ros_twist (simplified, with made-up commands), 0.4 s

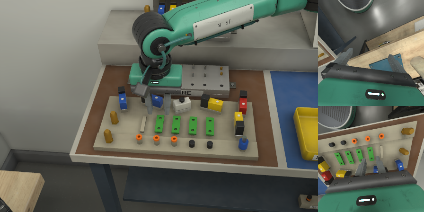R 613 -138 59, 0 0 -100, 81 58 0, 30. L 497 316 220, 0 0 -100, 0 100 0, 110. Base. Camera 226 255 636, 49 -50 -72, -75 -66 -5

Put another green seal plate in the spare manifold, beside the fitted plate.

right_twist: {linear: {x: 0.000, y: 0.002, z: -0.053}, angular: {x: 0.00, y: 0.00, z: -0.02}}
right_gripper: {position: 0.030}
left_twist: {linear: {x: 0.000, y: 0.000, z: 0.000}, angular: {x: 0.00, y: 0.00, z: 0.00}}
left_gripper: {position: 0.110}
cmd_vel: {linear: {x: 0.000, y: 0.000}, angular: {z: 0.000}}
